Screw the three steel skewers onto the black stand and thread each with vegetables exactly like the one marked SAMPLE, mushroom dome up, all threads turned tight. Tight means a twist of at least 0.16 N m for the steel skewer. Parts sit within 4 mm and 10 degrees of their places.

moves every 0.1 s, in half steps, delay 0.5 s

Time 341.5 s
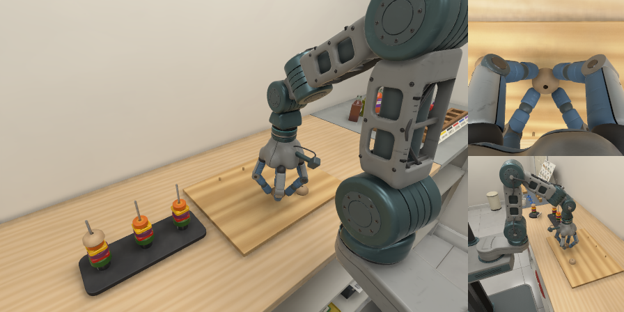C531 R528614392500600500401500515033t500473656i526500655m500525655r474500655e555507339

R406450461
R406450461
R406450461
R408450462
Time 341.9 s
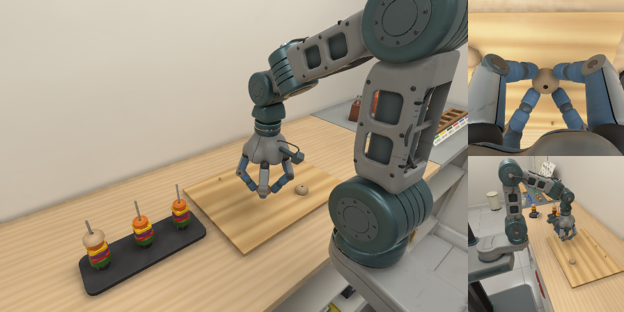C531 R515607387500600500401500515033t500473656i526500655m500525655r474500655e552507335

R413454464
R420462468
R433480473
R439494475
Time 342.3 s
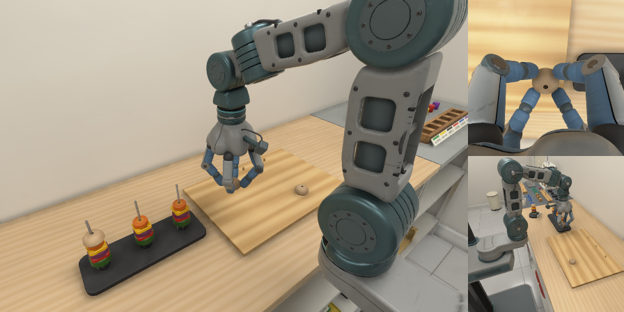C531 R495596378500600500401500515033t500473656i526500655m500525655r474500655e544507331

R426502470
R408504462
R403506458
R408506462
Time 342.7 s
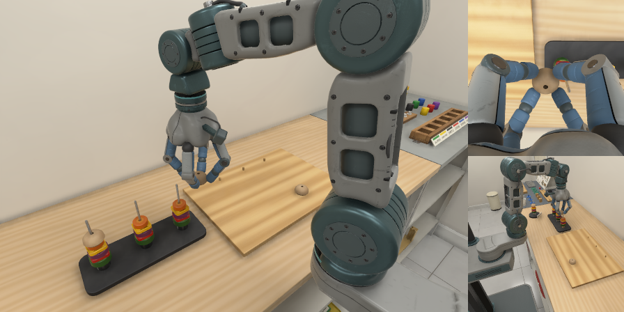C531 R476586371500600500401500515033t500473656i526500655m500525655r474500655e535508329

R431506473
R458504482
R481500493
hold
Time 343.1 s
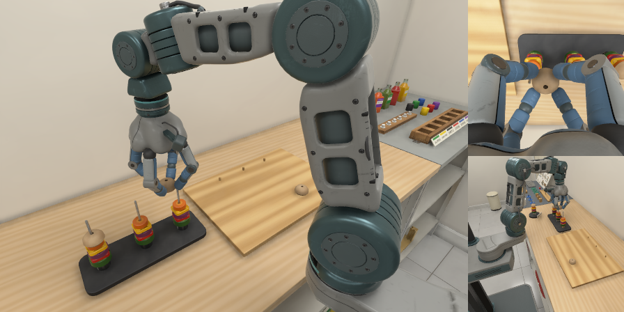C531 R459587363501600500401501515033t500473656i526500655m500525655r474500655e524510330

R500500500
hold
hold
R500508500
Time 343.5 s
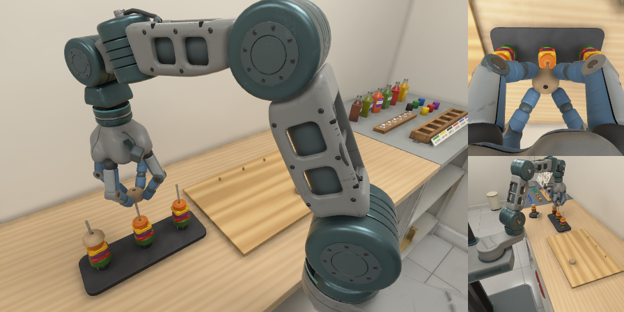C531 R446588358500600500401501515033t500473656i526500655m500525655r474500655e512514329

R500516500
R500522500
R502530501
R502548501
R500560500
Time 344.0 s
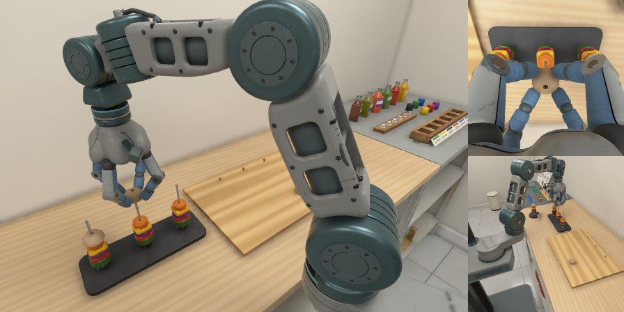C531 R446588358500600500401500515033t500473656i526500655m500525655r474500655e511514329

R500550500
R500532500t500505498i492500497m500493497r508500497
R502516501t500502499i497500499m500498499r503500499
Rt500499500i501500500m500501500r499500500
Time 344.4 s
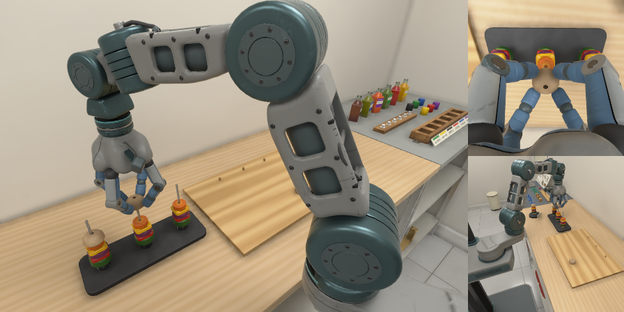C531 R446594358500600500401500515033t500473656i526500655m500525655r474500655e511515329

R500500500t500497500i503500500m500503500r497500500
hold
hold
Rt500499500i502500500m500502500r498500500
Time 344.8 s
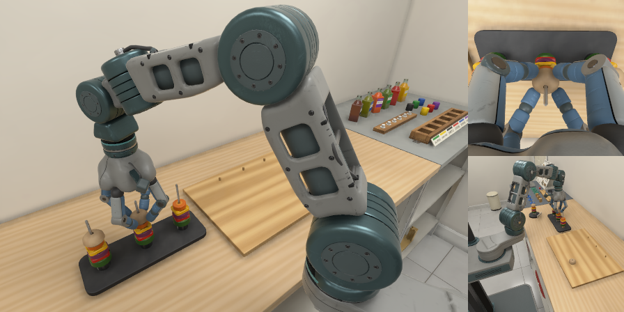C531 R446603358500600500401500515033t500473656i526500655m500525655r474500655e509516330

Rt500497501i504500501m500504501r496500501
Rm500505502r496500502
Rt500497502i504500502r496500502
Rt500498501m500503501r497500501
R500498500
R500484500
R500466500
R502440501
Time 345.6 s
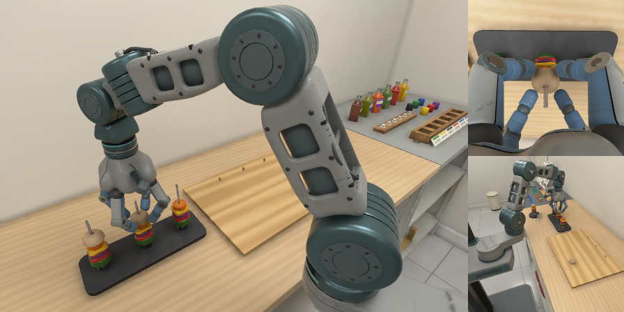C531 R446604358500600500401500515045t500468656i532500656m500532656r468500657e509516330

R506420502
R522428510
R544450520i499500500
R570472534t500501500m500499500r501500500
R592486545
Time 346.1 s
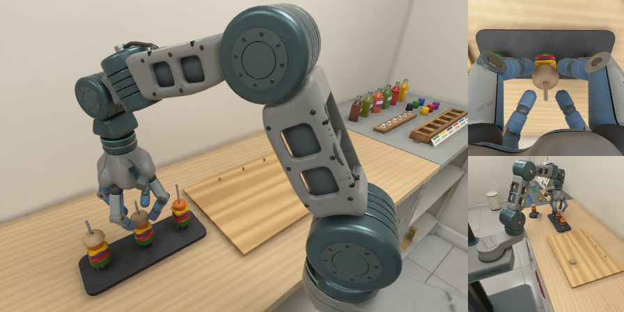C531 R446600358500600500401500515049t500466657i534500658m500534657r466500657e510515330

R600500547
R602512546
R600522547
R598528547
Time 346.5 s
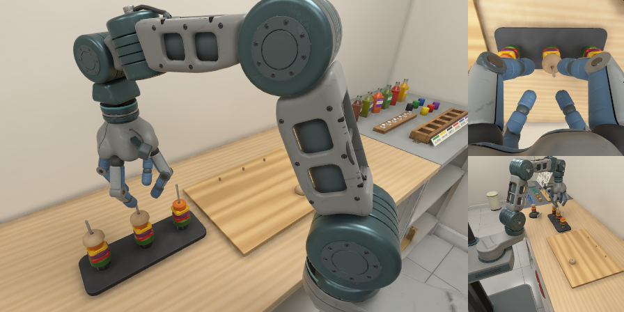C531 R451586360499600500401499515049t500466657i534500658m500534657r466500657e516512329

R596534546
R597538544
R597538544
R597538544
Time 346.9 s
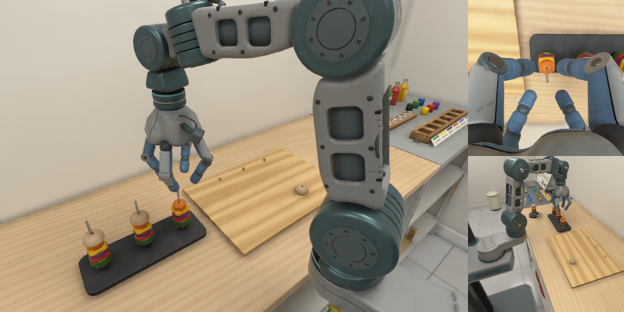C531 R471585370499600500401499515047t500467657i533500658m500533657r467500657e531508330

R595538543
R594538545
R596538546
R597538544
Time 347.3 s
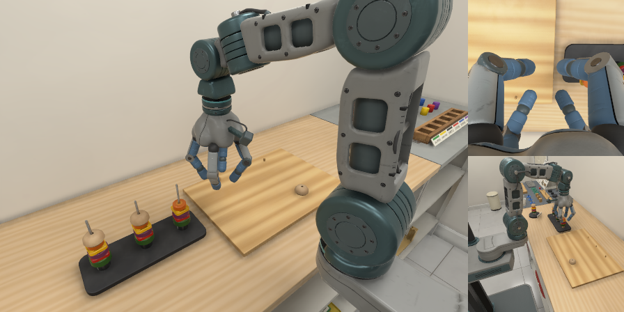C531 R492593380499600500401499515047t500467657i533500658m500533657r467500657e542507332

R597538544
R595538543
R591536542
R584532539
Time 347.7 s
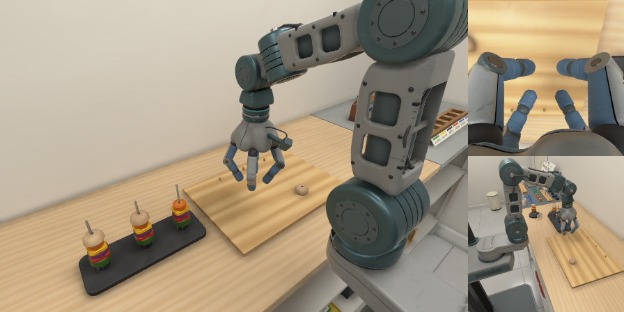C531 R513601389499600500401500515047t500467657i533500658m500533657r467500657e551507335

R564524530
R540514519
R518506509
hold
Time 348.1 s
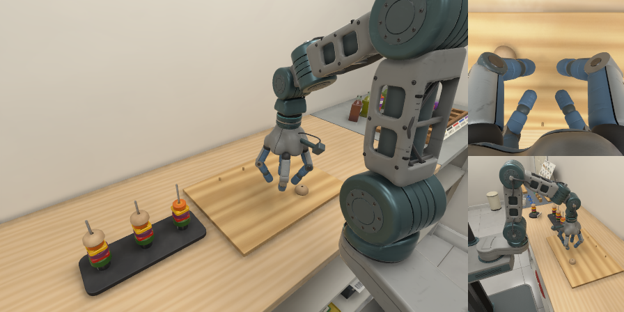C531 R534610399500600499401500514047t500467657i533500658m500533657r467500657e558507342

hold
hold
R498512499
R498524499
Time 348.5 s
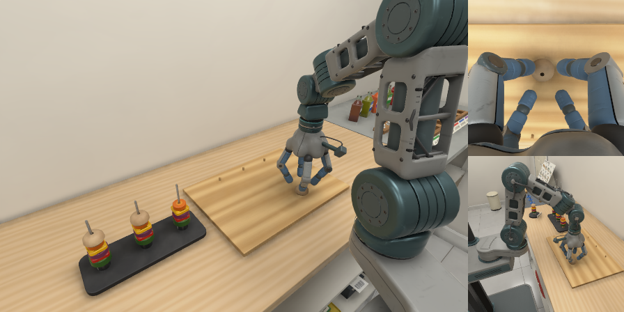C531 R548615406499600499401500514047t500467657i533500658m500533657r467500657e563508349

R498530499
R500530500
R501526498
R500518500
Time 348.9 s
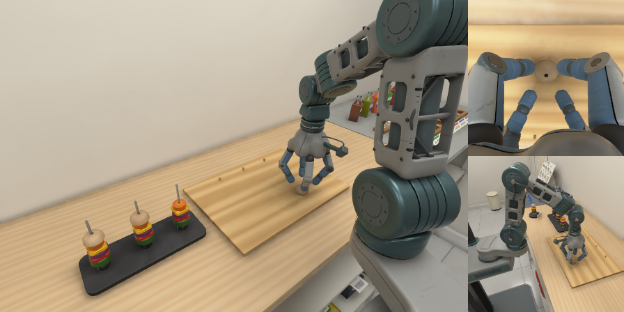C531 R548615406500600500401500515047t500467657i533500658m500533657r467500657e563508349

R500508500
Rt500505500i494500500m500495500r505500500
Rt500501500i498500500m500499500r502500500
Rt500505498i491500497m500493497r508500497
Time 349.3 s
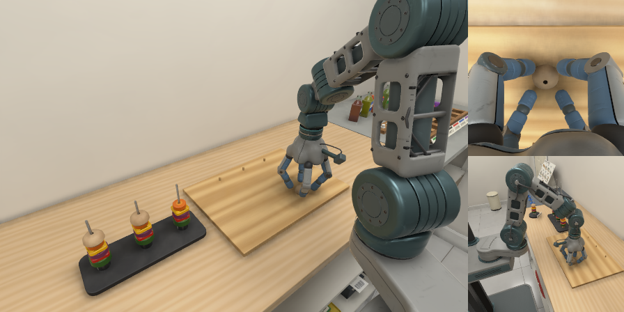C531 R548621406500600500401500515047t500467657i533500658m500533657r467500657e562509352

Rt500509497i485500495m500487495r513500495
Rt500510497i484500494m500485495r515500495
R500494500m500489497
R500486500m500491497
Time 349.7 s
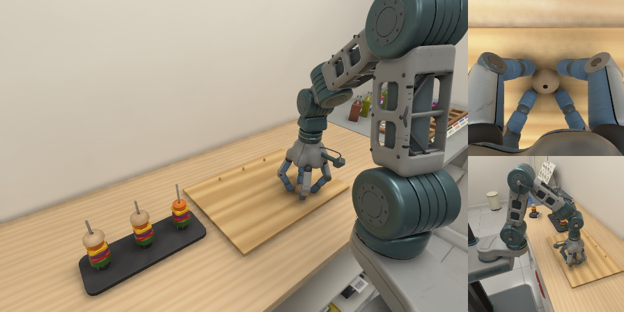C531 R548623406500600500401500515046t500467657i533500657m500532657r467500657e561510354

R500470500r511500495
R500460500
R500462500
R500474500
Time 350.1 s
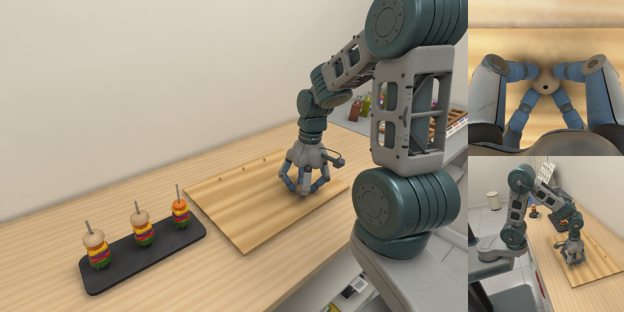C531 R548623406500600500401500515033t500473656i526500656m500525655r473500655e561510354

R499486502
hold
R500500500
hold
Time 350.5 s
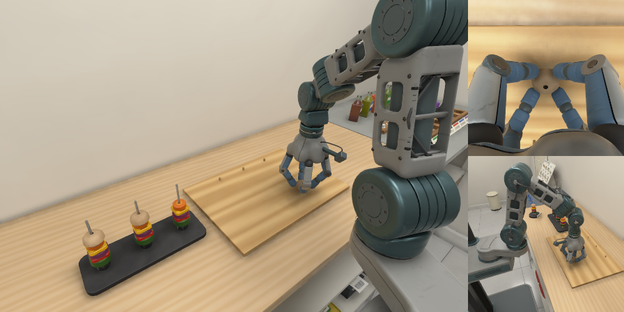C531 R548618406500600500401500515032t500474656i526500656m500525655r474500656e562509350

R498500499
R489496496
R474490488
R452482480
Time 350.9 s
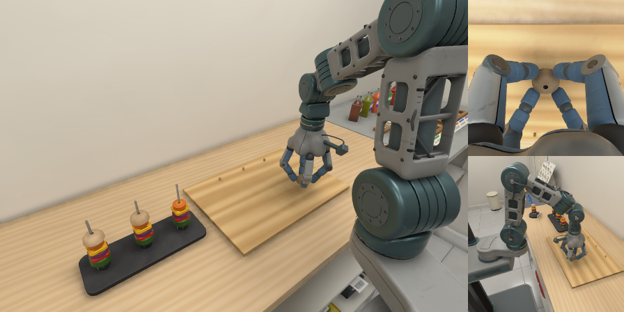C531 R548614406500600500401500515032t500474656i526500656m500525655r474500656e563508348

R431476473
R417470465
R409468462
R409466462
R409468464
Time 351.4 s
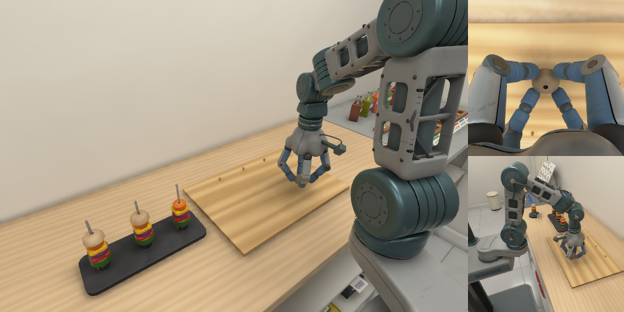C531 R546613405500600500401500515032t500474656i526500656m500525655r474500656e562508347

R408468462
R408466462
R409466464
R409468464
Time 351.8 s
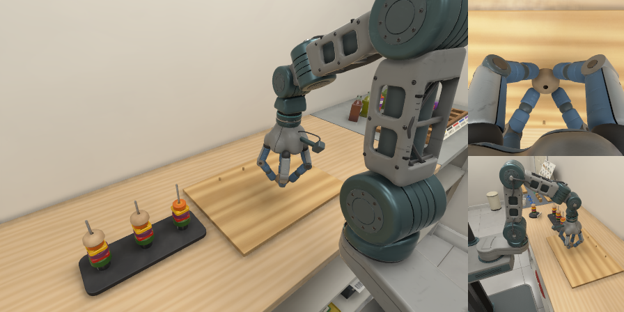C531 R529607398500600500401500515032t500474656i526500656m500525655r474500656e556507340

R409468462
R408468462
R407470464
R407476464
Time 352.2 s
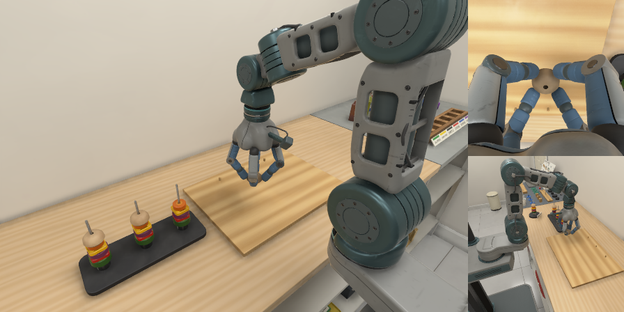C531 R509600390500600500401500515032t500474656i526500656m500525655r474500656e549507336

R413482464
R421486467
R441492476
R462496486
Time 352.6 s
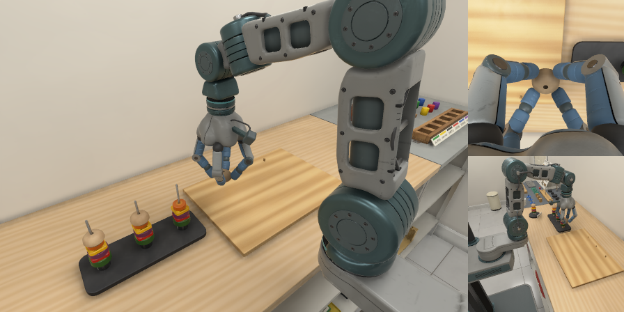C531 R489592382500600500401500515032t500474656i526500656m500525655r474500656e540508334

R483498494
hold
hold
hold
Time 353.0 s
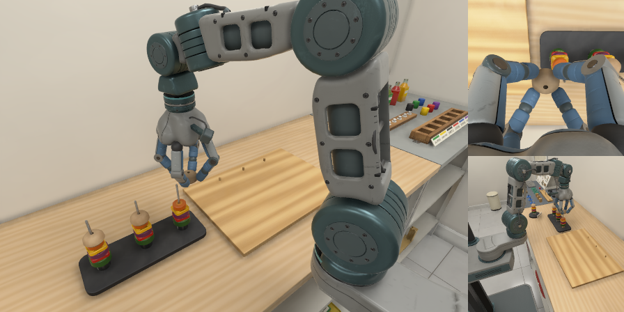C531 R470588374500600500401500515032t500474656i526500656m500525655r474500656e528510333

Ri489500496m500490495
R500502500
R500508500
R502516501
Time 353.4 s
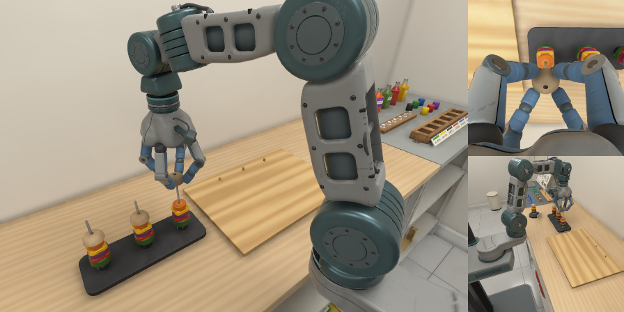C531 R465588372500600500401500515032t500474656i526500656m500525655r474500656e525510333

R502522501
R500530500
R500546500
R500560500
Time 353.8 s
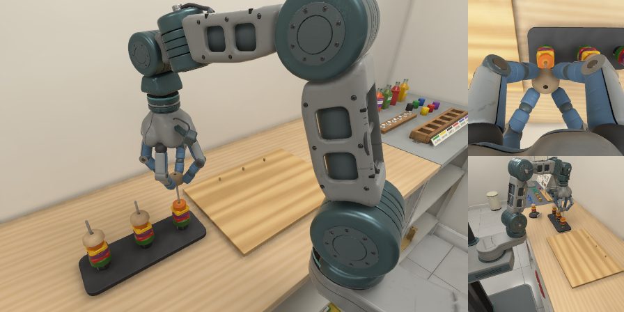C531 R465588372500600500401500515032t500474656i526500656m500525655r474500656e525510333

R500552500
R500534500t500504498i492500497m500493497r509500497
R500516500t500501499i497500499m500498499r503500499
Rt500499500i501500500m500501500r499500500
